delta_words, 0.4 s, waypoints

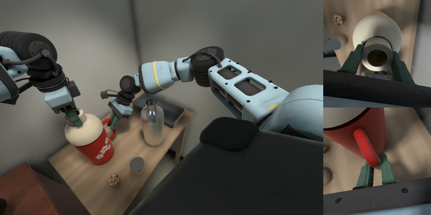R -230 461 358, -48 76 -44, -68 0 74, 14. L -279 307 275, 0 100 0, -58 0 81, 52. Base. Camera 565, 0 70 72, 100 0 0

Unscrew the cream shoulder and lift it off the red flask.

R down 1 away 1 tipaway 0 close 14 L left 1 near 1 ccw 51 close 13 B500500500
